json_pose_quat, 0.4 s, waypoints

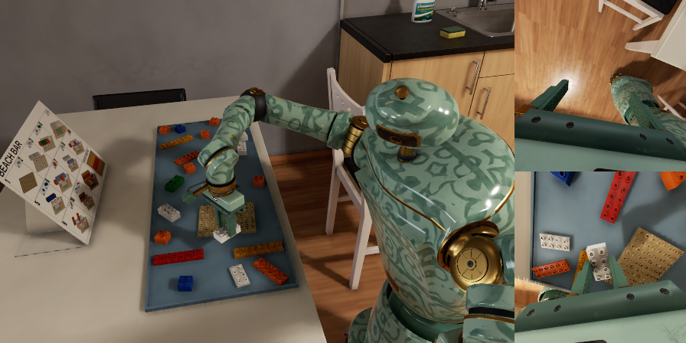R 560 -164 80, 0 0 -100, 46 -89 -1, 30. L 352 432 195, 0 0 -100, 0 -100 0, 110. Base. Camera 657 638 792, -19 -81 -56, -97 26 -5
{"right": {"position": [0.560, -0.164, 0.080], "rotation": [0.002, -0.971, -0.239, 0.001], "gripper": 0.030}, "left": {"position": [0.352, 0.432, 0.195], "rotation": [0.001, 1.000, 0.000, -0.001], "gripper": 0.110}, "base": [0.000, 0.000, 0.000]}

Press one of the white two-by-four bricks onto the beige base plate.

{"right": {"position": [0.526, -0.227, 0.079], "rotation": [0.003, -1.000, 0.013, 0.003], "gripper": 0.021}, "left": {"position": [0.351, 0.433, 0.195], "rotation": [0.000, 1.000, 0.000, 0.000]}}
